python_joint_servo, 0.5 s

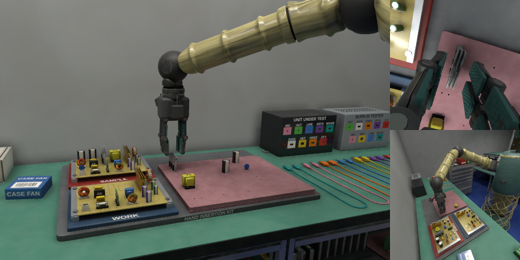R joints 118 26 45 73 125 70 45, 916 -211 94, 0 0 -100, -24 -97 0, 34. Torso joints 570. Camera 144 251 359, 80 -56 -23, -57 -82 3
arm.servo_j([2.054, 0.448, 0.792, 1.277, 2.180, 1.226, 0.793])
arm.gripper.move(0.034)
torso.move(0.570)

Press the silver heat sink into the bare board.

arm.servo_j([2.036, 0.448, 0.788, 1.282, 2.170, 1.204, 0.798])
arm.gripper.move(0.019)
